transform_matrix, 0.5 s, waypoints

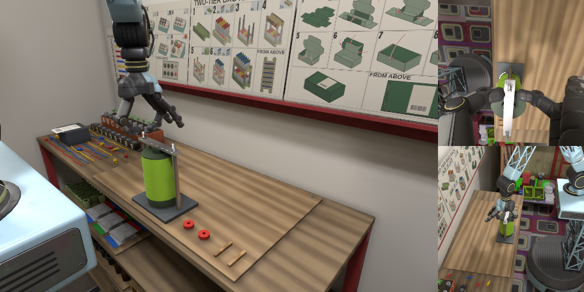R 517 284 1007, 0 0 -100, 100 -4 0, 21, tips 0 -23 158, 30 115 165, 0 21 160, -30 112 166. Base. Camera 81 -400 1275, 69 62 -38, 66 -75 -2
matrix: 0.040 0.999 0.003 0.517 0.999 -0.040 0.001 0.284 0.001 0.003 -1.000 1.007; gripper: 0.021; thumb: 0.000 -0.023 0.158; index: 0.030 0.115 0.165; middle: 0.000 0.021 0.160; ring: -0.030 0.112 0.166
base: 0.000 0.000 0.000

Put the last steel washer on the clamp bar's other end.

matrix: 0.292 0.956 0.034 0.581 0.949 -0.294 0.110 0.221 0.115 0.000 -0.993 1.032; gripper: 0.061; thumb: 0.000 -0.044 0.170; index: 0.030 0.123 0.158; middle: 0.000 0.042 0.172; ring: -0.030 0.124 0.157
